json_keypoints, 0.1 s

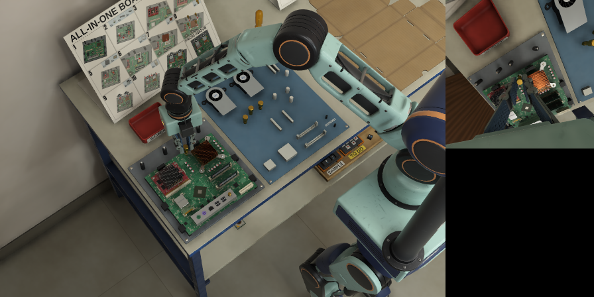R 510 310 72, -1 1 -100, -26 -97 0, 14. Base. Camera -184 678 1521, 38 -27 -88, -61 -80 -2
{"arm": {"points": [511.6, 309.2, 192.3, 514.7, 326.6, 72.3, 505.9, 293.3, 72.2]}, "base": [0.0, 0.0, 0.000]}

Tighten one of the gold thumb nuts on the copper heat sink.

{"arm": {"points": [511.3, 309.0, 193.3, 518.2, 316.7, 73.3, 504.9, 301.8, 73.3]}, "base": [0.1, 0.1, 0.000]}
